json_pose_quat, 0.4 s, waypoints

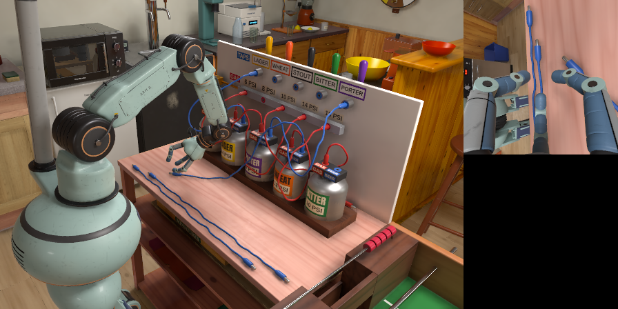R 379 219 78, -50 53 -69, 51 -46 -73, 35, tips 0 -25 146, 23 13 146, -22 13 146. Base. Camera -305 -945 844, 57 67 -47, 78 -63 3
{"arm": {"position": [0.379, 0.219, 0.078], "rotation": [0.373, -0.842, -0.365, 0.134], "gripper": 0.035, "thumb": [0.000, -0.025, 0.146], "index": [0.023, 0.013, 0.146], "middle": [-0.022, 0.013, 0.146]}, "base": [0.000, 0.000, 0.000]}

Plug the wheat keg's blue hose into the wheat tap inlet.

{"arm": {"position": [0.419, 0.229, 0.045], "rotation": [0.396, -0.851, -0.313, 0.144], "gripper": 0.036, "thumb": [0.000, -0.025, 0.147], "middle": [-0.023, 0.013, 0.146]}}
